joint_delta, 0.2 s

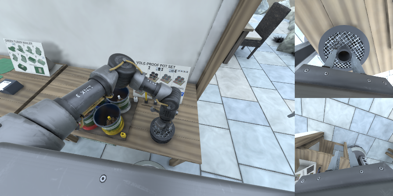R joints 114 9 103 101 69 20 44, 411 -579 341, 0 0 -100, -91 -42 0, 26. L joints 82 -11 -116 90 -65 -7 60, 397 -49 101, 0 0 -100, 75 -66 0, 43. Torso joints 824. Base. Camera 124 10 752, 60 9 -80, 14 -99 0

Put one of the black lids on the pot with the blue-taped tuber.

R500500500501500500499500 L520507517526485508516485 B500500500
